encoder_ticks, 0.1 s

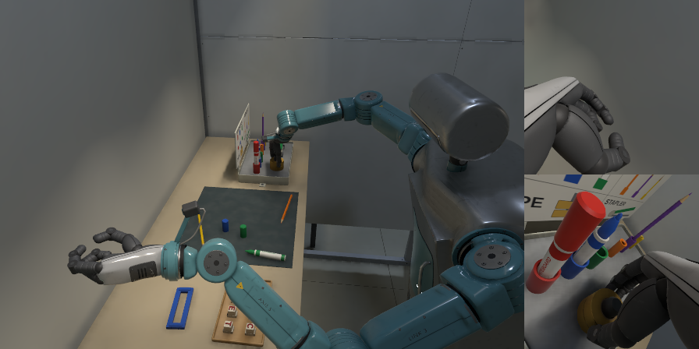R joints 121 67 -118 80 62 -75 89, 576 -573 61, -3 2 -100, 34 -94 -3, 48, tips 15 14 124, 21 77 125, 4 78 125. L joints 75 24 -21 79 -4 -46 126, 816 310 357, 90 -43 6, -43 -90 2, 7, tips 18 -31 106, 18 -63 108, 6 -44 74. Torso joints 158. Base. Camera 457 770 776, 11 -86 -50, -99 -13 -1
3424,2810,709,2961,2751,1191,3065,48,15,14,124,21,77,125,4,78,125,2907,2322,1805,2950,1998,1525,3486,7,18,-31,106,18,-63,108,6,-44,74,158,0,0,2048

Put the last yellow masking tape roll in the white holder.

3424,2810,709,2960,2752,1190,3064,34,15,18,124,21,74,125,4,76,125,2907,2322,1805,2950,1998,1525,3486,7,18,-31,107,18,-63,108,6,-44,74,158,0,0,2048
